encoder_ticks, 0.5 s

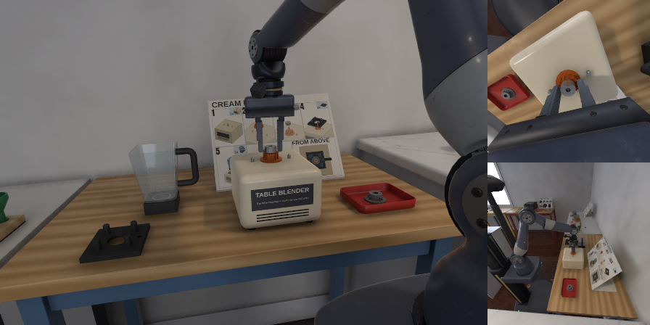R joints -14 33 78 0 69 -151, 519 118 171, -1 0 -100, 25 97 0, 35. Torso joints 516. Camera -112 303 335, 94 -17 -29, -20 -98 -5
1887,2420,2940,2052,2836,325,35,516

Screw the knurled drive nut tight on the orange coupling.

1885,2417,2943,2048,2833,259,0,516
